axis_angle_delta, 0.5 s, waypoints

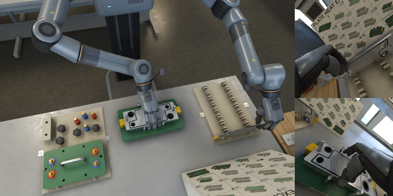R 598 19 57, 11 8 -99, 99 -2 11, 96, tips 17 -12 121, 29 104 124, 6 108 125, -18 107 121. L 765 435 92, 11 0 -99, -99 0 -11, 0, tips 16 -40 123, 24 -54 124, 6 -54 125, -14 -43 56. Base. Camera 942 -108 803, -50 14 -86, 24 97 2

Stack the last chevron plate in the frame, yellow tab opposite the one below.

right position: -1.4 0.3 6.8; rotation: -0.27 -0.96 0.10 4.9; thumb: 0.0 -0.1 0.0; index: 0.0 0.2 -0.1; middle: 0.0 0.0 0.0; ring: 0.0 0.0 0.0
left position: 0.0 -1.4 7.5; rotation: -0.21 -0.23 0.95 0.1; thumb: 0.5 -2.6 -1.2; index: -0.1 1.3 -0.6; middle: 0.0 1.7 -1.0; ring: 0.0 0.0 0.0
base: 0.0 0.0 0.0
